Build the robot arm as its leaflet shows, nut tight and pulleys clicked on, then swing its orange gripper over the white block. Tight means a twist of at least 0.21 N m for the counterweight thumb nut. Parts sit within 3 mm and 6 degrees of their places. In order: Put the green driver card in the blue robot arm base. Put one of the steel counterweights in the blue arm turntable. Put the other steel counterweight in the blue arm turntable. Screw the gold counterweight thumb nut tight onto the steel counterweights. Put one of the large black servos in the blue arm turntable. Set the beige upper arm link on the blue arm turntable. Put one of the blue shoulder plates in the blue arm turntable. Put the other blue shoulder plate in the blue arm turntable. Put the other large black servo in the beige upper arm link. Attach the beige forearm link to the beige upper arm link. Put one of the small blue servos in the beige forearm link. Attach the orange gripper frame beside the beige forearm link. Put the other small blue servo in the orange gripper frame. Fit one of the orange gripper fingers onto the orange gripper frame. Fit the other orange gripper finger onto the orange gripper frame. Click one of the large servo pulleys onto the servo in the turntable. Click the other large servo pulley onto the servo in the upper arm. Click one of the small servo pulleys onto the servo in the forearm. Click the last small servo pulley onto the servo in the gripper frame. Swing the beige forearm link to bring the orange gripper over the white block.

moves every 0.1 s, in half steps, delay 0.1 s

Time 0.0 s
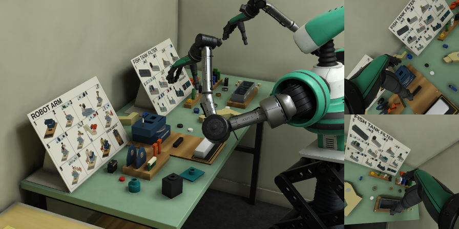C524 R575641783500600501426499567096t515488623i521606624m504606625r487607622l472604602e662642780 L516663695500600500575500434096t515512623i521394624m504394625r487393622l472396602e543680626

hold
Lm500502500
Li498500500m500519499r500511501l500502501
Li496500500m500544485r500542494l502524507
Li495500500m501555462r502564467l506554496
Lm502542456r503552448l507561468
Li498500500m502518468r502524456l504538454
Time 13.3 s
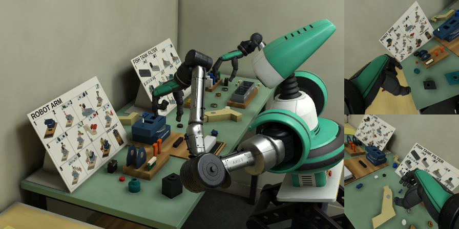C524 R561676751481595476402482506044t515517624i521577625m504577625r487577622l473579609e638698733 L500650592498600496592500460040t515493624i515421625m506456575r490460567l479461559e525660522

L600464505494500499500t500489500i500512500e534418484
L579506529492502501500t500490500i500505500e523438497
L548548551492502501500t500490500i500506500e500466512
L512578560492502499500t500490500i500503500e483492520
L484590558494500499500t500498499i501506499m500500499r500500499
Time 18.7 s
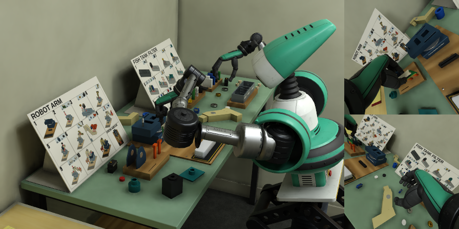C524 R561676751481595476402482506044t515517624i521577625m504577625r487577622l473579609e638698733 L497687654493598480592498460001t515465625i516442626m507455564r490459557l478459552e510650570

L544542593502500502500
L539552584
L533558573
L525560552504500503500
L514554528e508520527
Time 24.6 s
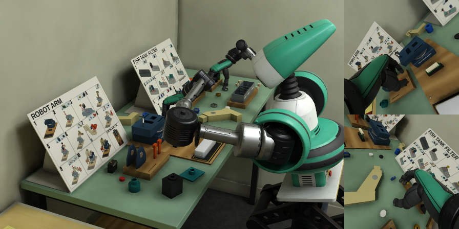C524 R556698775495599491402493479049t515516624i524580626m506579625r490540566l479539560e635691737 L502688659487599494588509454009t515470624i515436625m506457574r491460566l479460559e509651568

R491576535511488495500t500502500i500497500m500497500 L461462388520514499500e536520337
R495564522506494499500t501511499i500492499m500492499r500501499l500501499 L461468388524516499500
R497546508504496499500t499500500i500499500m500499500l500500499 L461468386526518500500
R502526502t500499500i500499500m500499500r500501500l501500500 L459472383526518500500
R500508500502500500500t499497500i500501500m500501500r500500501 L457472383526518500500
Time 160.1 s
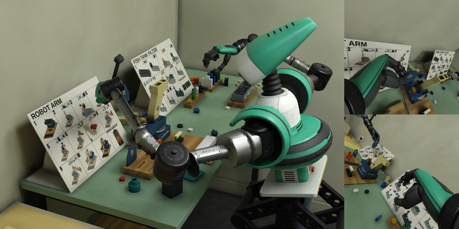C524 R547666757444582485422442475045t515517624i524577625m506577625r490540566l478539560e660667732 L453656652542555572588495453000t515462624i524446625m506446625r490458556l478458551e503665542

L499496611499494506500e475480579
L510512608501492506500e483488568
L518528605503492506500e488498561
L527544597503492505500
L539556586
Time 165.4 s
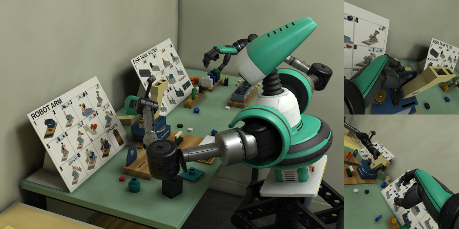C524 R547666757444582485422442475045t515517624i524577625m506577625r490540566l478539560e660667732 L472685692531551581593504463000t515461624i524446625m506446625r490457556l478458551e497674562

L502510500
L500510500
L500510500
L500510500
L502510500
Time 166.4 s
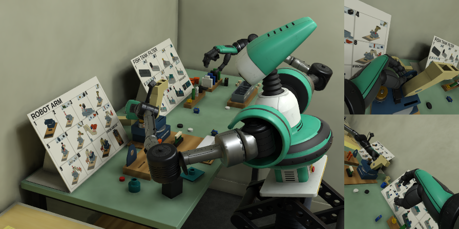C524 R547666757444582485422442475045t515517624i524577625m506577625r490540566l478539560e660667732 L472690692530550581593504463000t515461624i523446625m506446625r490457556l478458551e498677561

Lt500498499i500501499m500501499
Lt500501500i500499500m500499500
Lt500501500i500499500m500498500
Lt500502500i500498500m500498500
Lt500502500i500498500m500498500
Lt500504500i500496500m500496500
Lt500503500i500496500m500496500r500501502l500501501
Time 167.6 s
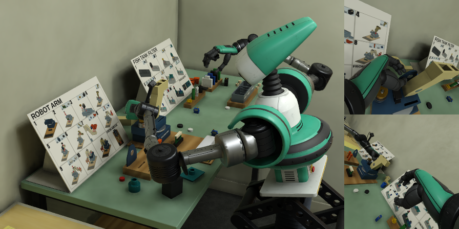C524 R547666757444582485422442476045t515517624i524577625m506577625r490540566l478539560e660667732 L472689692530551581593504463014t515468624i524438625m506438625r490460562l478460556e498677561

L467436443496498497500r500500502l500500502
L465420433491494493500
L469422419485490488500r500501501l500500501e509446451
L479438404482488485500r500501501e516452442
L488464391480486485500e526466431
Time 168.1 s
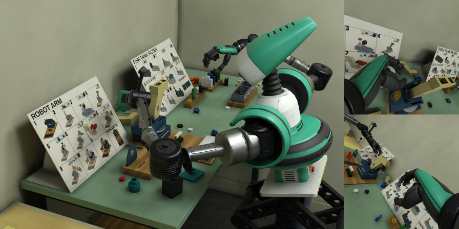C524 R547667757444582485422442476045t515517624i524577625m506577625r490540566l478539560e660667732 L465673675529554579595496468016t515469624i524438625m506437625r490460565l478461559e499668551

L496486382482488485500e534480426
L502510381485494490500e546494415
L504528383492502497500e557504409
L505546388499508504500
L504560394505512509500
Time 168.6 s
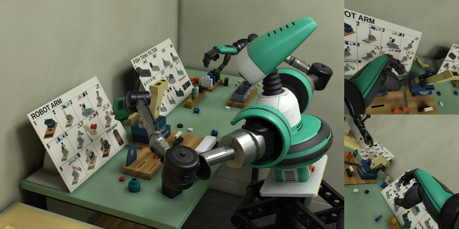C524 R548666757444582485422442476045t515517624i524577625m506577625r490540566l478539560e660667732 L465673646529560575596486475016t515469624i524438625m506437625r490460566l479461560e509663532

L499570401508516513500
L494580408512518514500
L482586421513514512500
L476584438509510509500
L480570467505506507500
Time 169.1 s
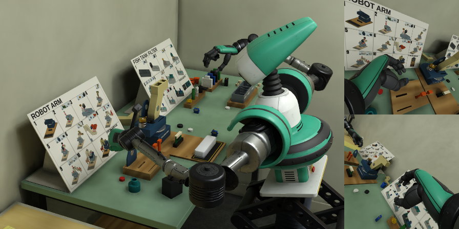C524 R548666757444582485422442475045t515517624i524577625m506577625r490540566l478539560e660667732 L464692624531557576593498463016t515469624i524438625m506437625r490460566l479461560e526666515

L487550490
L496526501
hold
L500500500
hold
hold
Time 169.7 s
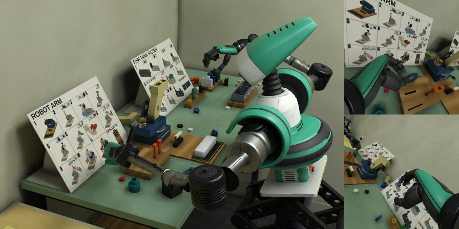C524 R548666757444582485422442475045t515517624i524577625m506577625r490540566l478539560e660667732 L461701621532556576592501461016t515469624i524438625m506437625r490460566l479461560e527667514

L503504506
L506510513500502500500
L509514519
L509514521
L507512519
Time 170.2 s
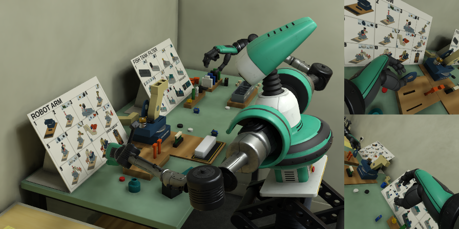C524 R547666757444582485422442475045t515517624i524577625m506577625r490540566l478539560e660667732 L462703624533556576592501460016t515469624i524438625m506437625r490460566l479461560e526668515

L506508513
L505504507
L504502503
hold
Lt500501500
Lt500497500i500504500m500504500
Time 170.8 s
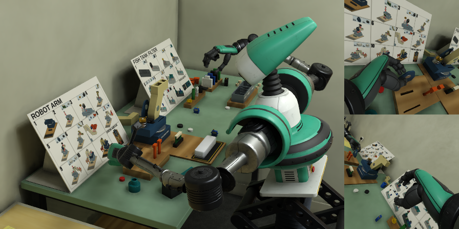C524 R547666757444582485422442475045t515517624i524577625m506577625r490540566l478539560e660667732 L463705626532557576592501460016t515469624i524438625m506437625r490460566l479461560e525669516

hold
Li500504500m500505500
Lt500497500i500504500m500505500
Li500504500m500505500
Lt500497501i500504500m500505500
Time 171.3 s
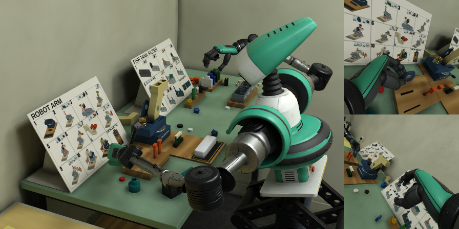C524 R547666757444582485422442475045t515517624i524577625m506577625r490540566l478539560e660667732 L463705626532557576592501460007t515465624i524443625m506444625r490460566l479461560e525669516

Lt500497501i500505500m500505500
Lt500501500i500505500m501500500
Lt500495498i499501499m500502498l500500499
Lt501489496i499502498m500504497r500500497l501500497
Lt501484495i499503498m499506497
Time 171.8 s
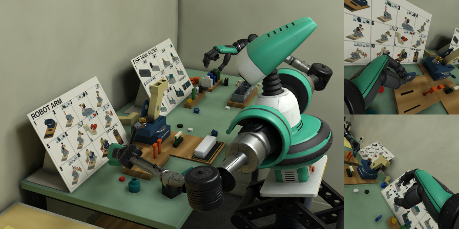C524 R547666757444582485422442475045t515517624i524577625m506577625r490540566l478539560e660667732 L463705626532557576592501460002t515464624i524447625m507447625r490460566l478461559e525669516

Lt501487495i499505498r500500497
Lt501487496i498506498m499507497r500500497l501500497
Lt501488496
Lr500500497
L500500500r500499497l500500498
hold
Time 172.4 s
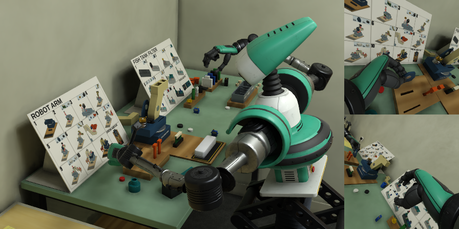C524 R547666757444582485422442475045t515517624i524577625m506577625r490540566l478539560e660667732 L463705626532557576592501460000t515462624i523447625m506447625r490460560l479461555e525669516

hold
Lr500499498l500499498
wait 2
L502478500r500499499l500499499
L502450500
L503422508
L509412519r499499499l500499500
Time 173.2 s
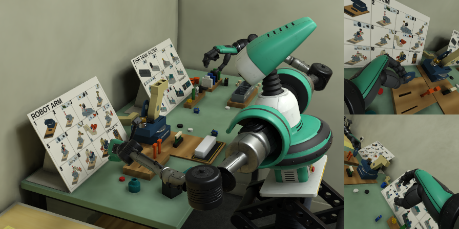C524 R547666757444582485422442475045t515517624i524577625m506577625r490540566l478539560e660667732 L464699626532556576592501460000t515462624i523447625m506447625r490458557l478459551e525668516

L522422549498504498500
L530440575498508498500e459494535
L536454592499510496500
L537458596497512495500
L541464596493514495500
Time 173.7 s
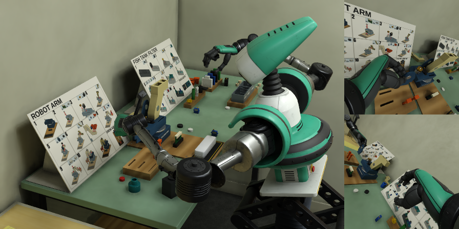C524 R547666757444582485422442475045t515517624i524577625m506577625r490540566l478539560e660666732 L470683642537557573590498456000t515462624i523447625m506447625r490458556l478458551e518666522

L541466598493514495500
L541470598494504499500e450486572
L543476599500494502500e458480569
L545482597503488505500e465482566
L546490595508488503500e468490570
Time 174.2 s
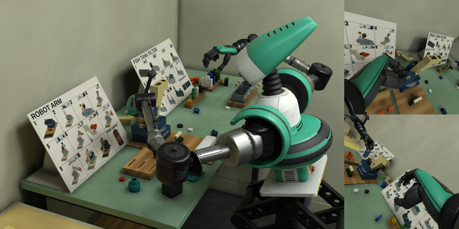C524 R547667757444582485422442475045t515517624i524577625m506577625r490540566l478539560e660667732 L480676667542559569588495452000t515462624i523447625m506447625r490458556l478458551e504664539

L542502590508492501500
L536516579506494501500
L523532552
L511536524502498500500
L503526505
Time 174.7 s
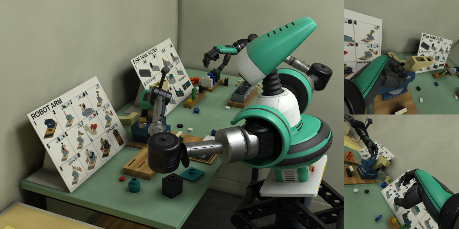C524 R547667758444582485422442476045t515517624i524577625m506577625r490540566l478539560e660667732 L488679686537557574590498457000t515462624i523447625m506447625r490458556l478458551e498665555

L502514500
Lt500487495r500499500
hold
hold
hold
L498500498505496509500
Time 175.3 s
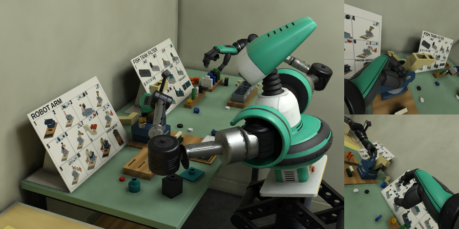C524 R548666757444582485422442476045t515517624i524577625m506577625r490540566l478539560e660667732 L488682687537556574590498457000t515462624i523447625m506447625r490457556l478458551e498667556

L498500498508494515500
L500500498508496513500
hold
hold
hold
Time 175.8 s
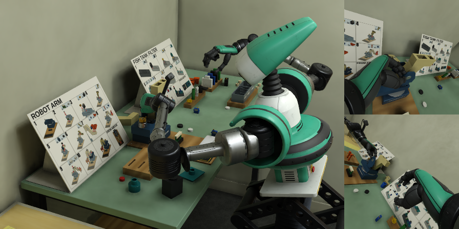C524 R547666757444582485422442475045t515517624i524577625m506577625r490540566l478539560e660667732 L487682686530556577591507459000t515462624i523447625m506447625r490457556l478458551e498669555

L502502500500498500500
L502504502502496498500
L502506502
L500506500502498498500
L500506500
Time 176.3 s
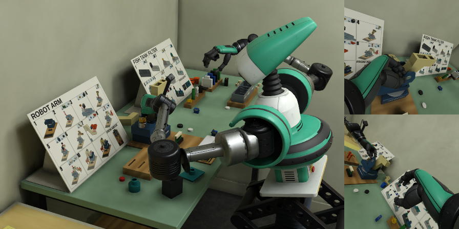C524 R547666757444582485422442475045t515517624i524577625m506577625r490540566l478539560e660667732 L488683687529554579592507461000t515462624i523447625m506447625r490457556l478458551e498671555

L500506500
L500508500
L500510498e500496498
L500498500e500500500
hold
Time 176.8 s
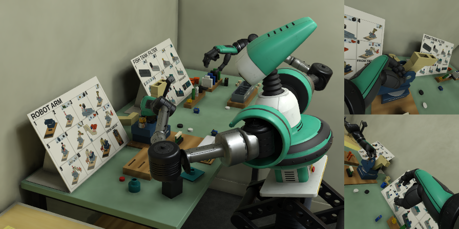C524 R547666757444582485422442475045t515517624i524577625m506577625r490540566l478539560e660667732 L487684686529554579592507462000t515462624i523447625m506447625r490457556l478458551e498671555

hold
hold
hold
hold
L502492500
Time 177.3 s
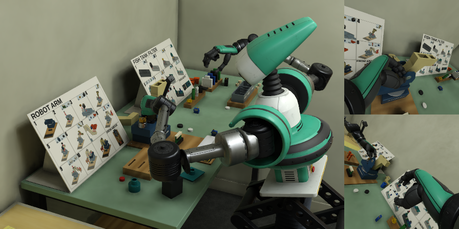C524 R548666757444582485422442475045t515517624i524577625m506577625r490540566l478539560e660667732 L487683687529554579592507461000t515462624i523447625m506447625r490457556l478458551e498672555

L502484500
L500484500
hold
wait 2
L500500498
L501502496498500500500
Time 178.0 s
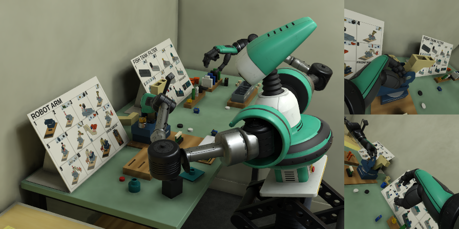C524 R547666757444582485422442475045t515517624i524577625m506577625r490540566l478539560e660667732 L487681687529554579592507461000t515462624i523447625m506447625r490457556l478458551e498671555

L501504496
L500506498
L500508500
L500508500
L500506500500500502500
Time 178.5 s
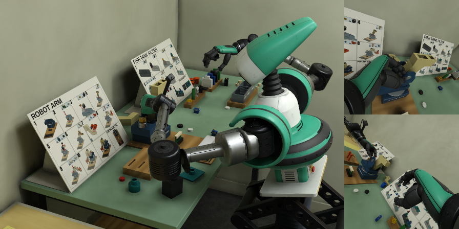C524 R547666757444582485422442475045t515517624i524577625m506577625r490540566l478539560e660667732 L487683686529555578592506461000t515462624i523447625m506447625r490457556l478458551e498671555

L502508500t499488496i500506498m500506498
L502510498
L500512498
L498510500
L500510500
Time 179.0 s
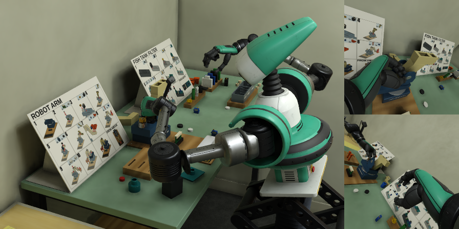C524 R547666757444582485422442475045t515517624i524577625m506577625r490540566l478539560e660667732 L488685686529555578592507461000t515463624i524447625m507447626r490457556l478458551e499672554

L502510500
L502510500
L500508500
hold
hold
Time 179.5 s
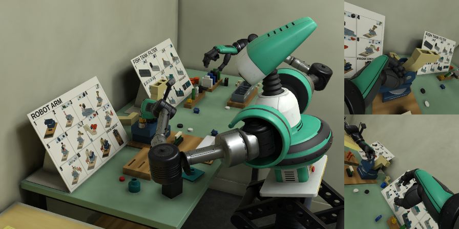C524 R547666757444582485422442475045t515517624i524577625m506577625r490540566l478539560e660667732 L488688686529555578592507461000t515463624i524447625m507447626r490457556l478458551e499674555

hold
Rt500499500i500502500m500499500
Rt500493501i498509501m500490497
Rt500483501i496519501m499473479
Rt501479501i495521500m500471463
Rt500479498i494518497m501479458 Lt500487496
Rt500486497i495511497m501492475
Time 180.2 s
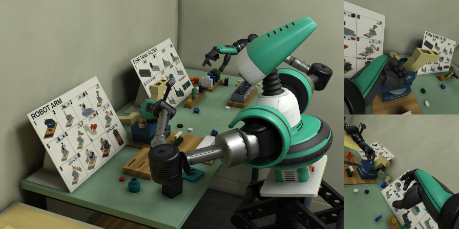C524 R547666757444582485422442475056t515502626i520595627m505551604r490540566l478539560e660667732 L487688686529555578592507461000t515463624i524447625m507447626r490457556l478458551e499674554

Rm500497489
Rt500497499m500499494
Rm500500495
hold
hold
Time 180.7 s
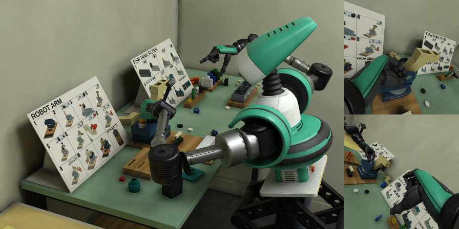C524 R547666757444582485422442475072t515488623i515606624m506543575r490540566l478539560e660667732 L487688686529555578592507461000t515462624i524447625m507447626r490457556l478458551e499674554

L502500500t500493498i499503499m499503499
Lt500500499i500501500m500501500
L502500498t500501500i500499500m500499500
Lt500501500i500498500m500498500
Lt500501500i500497500m500497500
Lt500502500i500497500m500497500
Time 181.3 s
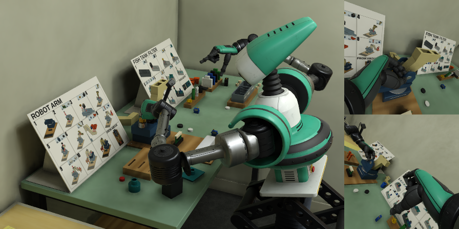C524 R547666757444582485422442475072t515488623i515606624m506543574r490540566l478539560e660667732 L488688686529555578592507461004t515465624i524446626m506446626r490457556l478458551e499674554

Lt500504500i500495500m500494500r500502503l501502502
Lt500502500m500495499r500501503l501502503
Lr500502507l501502506
R503500506500502500500t500508502i500497501 L499496496
R514506542496508499500t500514502i500492502 L491484477r500500504l500501503
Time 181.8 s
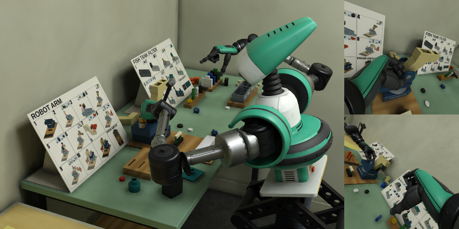C524 R547666757444582485422442475072t515488623i515606624m506543574r490540566l478539560e660667732 L488688686529555578592507461013t515467624i524440625m506439625r490459560l479460554e499674554

R527512582492516499500t500516501i500489502 L482470453500500498500r500500502l500500502
R536518606488524498500t500512500i500488501 L476462422499500496500r500500502l500500502e522460428
R536518608486530496500t500510500i500488500 L475460402495498493500
R533518597484536496500t500511500i500490500 L473462389494498487500
R527514584484538496500t500507500i500490500 L473464387493498481500r500501501
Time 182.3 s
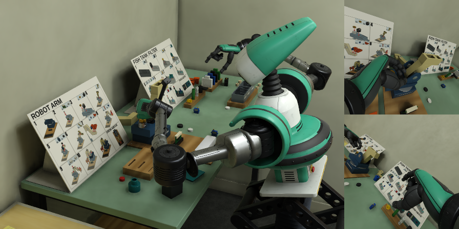C524 R553670777443581487419442492045t515506625i515590626m506543574r490540566l478539560e659667733 L484681672530555578592504462013t515467624i524440626m506439625r490459565l478461559e503668541

R524514574484538496500t500505500i500491500 L471466387491500477500
R521512565484536496500t500503500i500496500 L473466389489500478500
R520514559484538496500t500499500 L473468389484502482500
R519512555484538496500t500506499i500493499m500500499r500500499l501500499 L475470390480502485500
R517510553484538496500t500500499i500498500m501500500r500501500 L475470388476504495500
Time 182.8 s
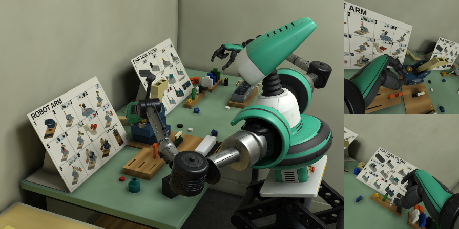C524 R559674795443582493420446526032t515515625i515580626m506543574r490540566l478539560e659665732 L478673644538555574592485464013t515467624i524440626m506439625r490460566l478461559e516663523

R517510551484536496500t500507499i500492499m500500499r500500499 L473472385473506504500
R516512549484536496500t500498500i500502500m500500501r500500501 L473476385471508518500
R516512547484538496500 L475484386468508526500
R514512544484538496500 L479492386467506536500
R514512544484538498500 L481500386468506542500
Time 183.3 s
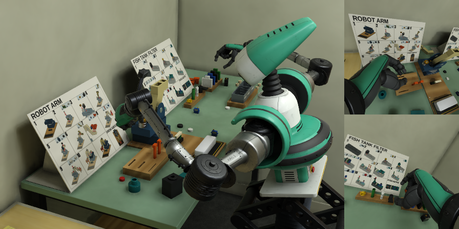C524 R563677808445583499431455557028t515517624i515576625m506543574r490540566l479539559e660661732 L472668615535573559592484465013t515467624i524440626m506439625r490460566l478461559e526661515

R514512544484536498500 L483506387472504545500
R516512547484536496500 L485508387474504543500
R516512547484536496500 L489500386479502539500e581506465
R514514546484538496500e482488514 L489490386481502536500e578512472
R516516549484538496500 L488482391486500526500
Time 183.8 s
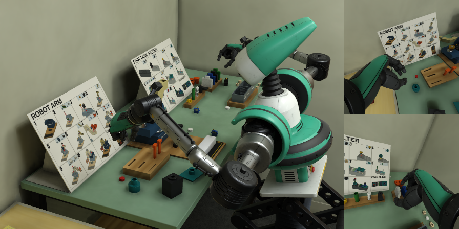C524 R567680820447585504452467581030t515516624i515577625m506543575r490540567l479539559e657655734 L468669586507592538593508463013t515467624i524440626m506439625r490460566l478461559e544660505

R515518551482538496500 L489482406490500515500
R517520555482538496500 L492486442495500507500
R516522559484538496500
R519526565484536496500
R521532571484536496500
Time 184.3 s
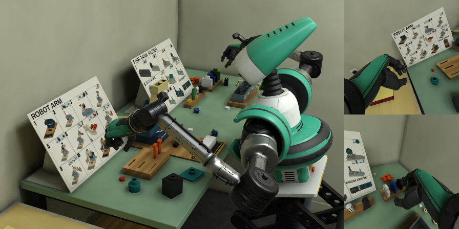C524 R571684833452587507480481596030t515516624i515577625m506543575r490540567l479539559e650655738 L465666566494595531591518462013t515467624i524440626m506439625r490460566l478461559e555662503

R524542580484536496500
R527552584484536496500
R526566578486530496500
R519574565490524497500
R512572542494516497500
